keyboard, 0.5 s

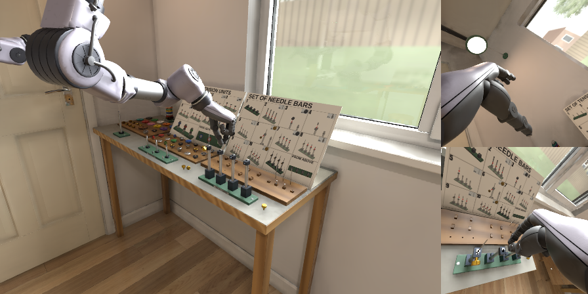R 10 268 762, 5 100 3, 97 -5 24, 0, tips 14 42 125, 21 53 126, 5 44 69, -12 41 61, -27 38 55. L -531 -15 1014, 48 37 79, -32 92 -24, 96, tips 15 12 123, 26 -105 124, 5 -106 125, -16 -106 122, -40 -102 103. Base. Camera 434, 0 35 94, 100 -1 0

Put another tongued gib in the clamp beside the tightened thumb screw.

R> a5 f6
